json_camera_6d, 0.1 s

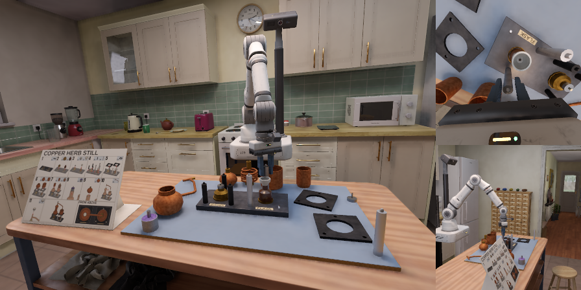R 180 100 828, 7 98 20, -94 13 -30, 28. Base. Camera 402, -7 -98 -20
{"arm": {"position": [0.180, 0.100, 0.828], "rotation": [0.320, 0.169, -0.932, -0.945, 0.128, -0.301], "gripper": 0.028}, "base": [0.000, 0.000, 0.000]}

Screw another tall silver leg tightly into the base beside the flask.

{"arm": {"position": [0.180, 0.100, 0.828], "rotation": [0.756, 0.081, -0.650, -0.651, 0.198, -0.733], "gripper": 0.033}, "base": [0.000, 0.000, 0.000]}
